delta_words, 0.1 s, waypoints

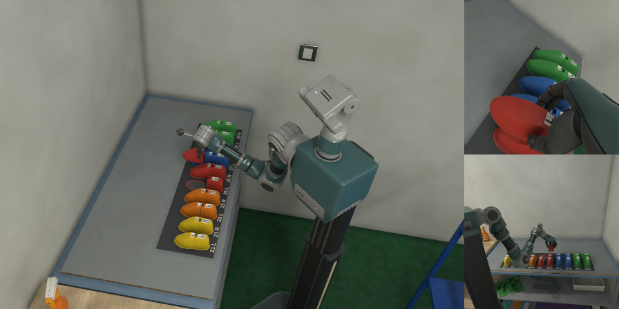R -50 1375 1478, -10 100 2, 16 0 99, 36, tips 15 21 124, 24 73 125, 7 70 125, -10 43 56, -22 42 51. Base. Camera 1519, 5 68 73, 100 -7 0

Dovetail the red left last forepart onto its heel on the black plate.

R left 1 ccw 1 close 14t504536488i498481495m499484494r500500500l500500500 B526565499
